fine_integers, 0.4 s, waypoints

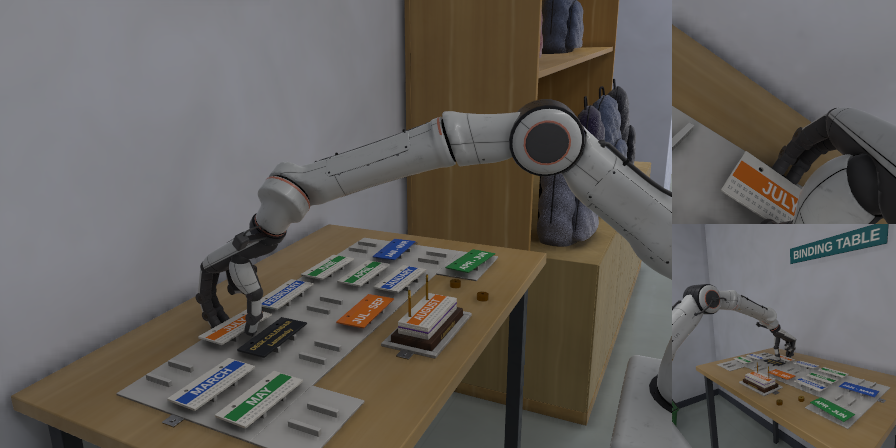R 841 188 25, -1 1 -100, 100 -7 -1, 54, tips 22 29 176, 34 104 178, 9 104 178, -14 57 89, -30 56 80. Base. Camera 137 1026 542, 47 -83 -30, -88 -48 -5
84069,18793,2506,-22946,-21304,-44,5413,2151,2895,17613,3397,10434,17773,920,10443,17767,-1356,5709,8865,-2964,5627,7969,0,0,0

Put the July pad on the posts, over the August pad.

81143,17386,7476,-22947,-21311,-46,3923,2234,3624,17498,3299,10003,17672,911,10157,17717,-1366,5812,8306,-2972,5767,7538,2,9,1
